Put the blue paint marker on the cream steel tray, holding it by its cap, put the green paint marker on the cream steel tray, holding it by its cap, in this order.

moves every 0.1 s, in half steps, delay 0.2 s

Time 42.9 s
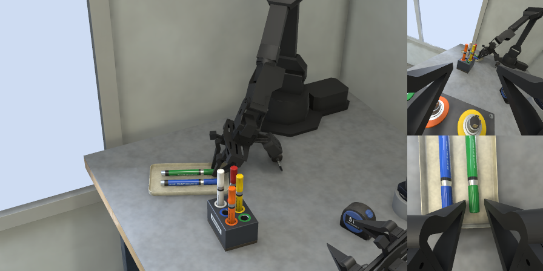C535 R509740559457590498497501600032 L562694458447514584581477554066

R526364481
R537368482491498502517
R540384487
R534406489
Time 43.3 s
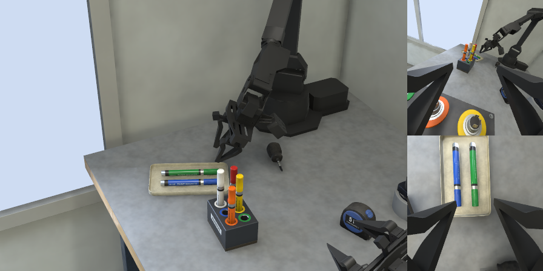C535 R512723558456590497496502600065 L562694458447514584581477554066

R521434492
R511456492
hold
hold
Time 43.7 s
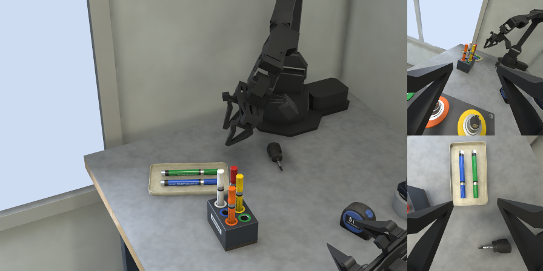C535 R516714558456590497497502600066 L562694458447514584581477554066

hold
hold
hold
hold
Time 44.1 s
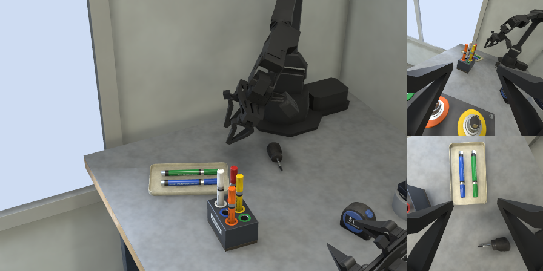C535 R516713558456590497497502600066 L562694458447514584581477554066

hold
hold
hold
hold
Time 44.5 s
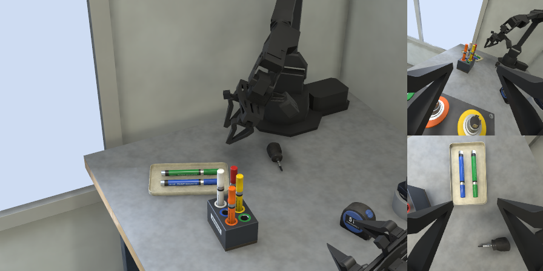C535 R516713558456590497497502600066 L562694458447514584581477554066

done
